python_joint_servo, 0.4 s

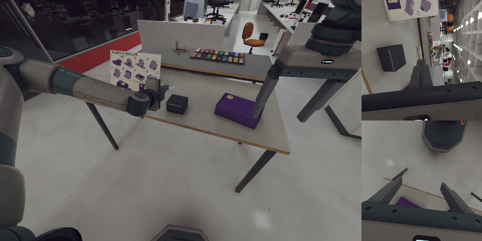R joints 117 49 -83 123 -60 102 -101, 440 -225 1134, 0 0 -100, 0 100 0, 112. L joints 105 41 -121 125 5 -67 20, 728 160 1021, 94 -17 -29, 29 -4 96, 0. Torso joints 651. Base. Head 7 44. Camera 137 10 1380, 71 9 -70, 12 -99 0
right.servo_j([2.038, 0.848, -1.453, 2.145, -1.051, 1.779, -1.767])
right.gripper.move(0.112)
left.servo_j([1.826, 0.724, -2.118, 2.184, 0.095, -1.162, 0.343])
left.gripper.move(0.000)
torso.move(0.651)
base.move(0.000, 0.000, 0.000)
head.move(0.123, 0.774)

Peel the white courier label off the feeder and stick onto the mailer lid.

right.servo_j([2.036, 0.848, -1.454, 2.147, -1.054, 1.778, -1.767])
left.servo_j([2.117, 0.778, -2.065, 2.330, 0.581, -1.253, 0.227])
torso.move(0.653)
head.move(0.126, 0.775)
